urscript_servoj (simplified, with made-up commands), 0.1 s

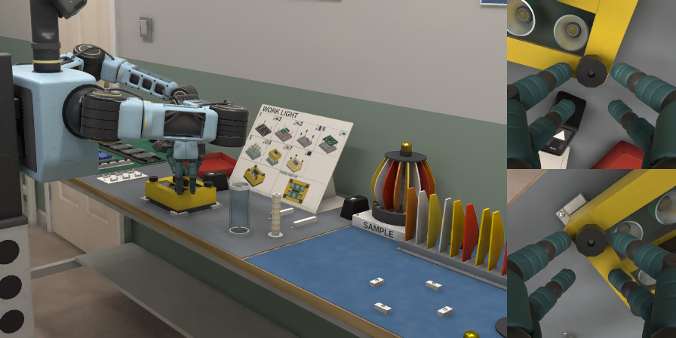R joints 83 24 -90 103 -97 89 -156, 419 -29 77, 0 0 -100, 57 82 0, 31, tips 19 -24 131, 19 23 131, -19 23 131, -19 -23 131. L joints 103 28 -115 86 -77 72 160, 519 123 77, 1 0 -100, -28 96 0, 31, tips 19 24 131, 19 -24 131, -19 -23 131, -19 23 131. Torso joints 651. Base. Camera -575 -1484 604, 62 74 -26, 77 -64 2
right: servoj([1.4464, 0.4168, -1.5630, 1.7953, -1.6937, 1.5576, -2.7273])
right: rq_move(184)
right: set_thumb([0.019, -0.024, 0.131])
right: set_index([0.019, 0.023, 0.131])
right: set_middle([-0.019, 0.023, 0.131])
right: set_ring([-0.019, -0.023, 0.131])
left: servoj([1.8001, 0.4863, -2.0106, 1.5092, -1.3477, 1.2546, 2.7956])
left: rq_move(184)
left: set_thumb([0.019, 0.024, 0.131])
left: set_index([0.019, -0.024, 0.131])
left: set_middle([-0.019, -0.023, 0.131])
left: set_ring([-0.019, 0.023, 0.131])
set_torso([0.651])
set_base([0.000, 0.000, 0.0000])

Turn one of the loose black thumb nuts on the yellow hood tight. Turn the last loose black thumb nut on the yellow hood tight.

right: servoj([1.4485, 0.4114, -1.5696, 1.7935, -1.6988, 1.5538, -2.8199])
left: servoj([1.8005, 0.4877, -2.0168, 1.5101, -1.3463, 1.2502, 2.8894])
set_base([0.000, 0.000, 0.0001])
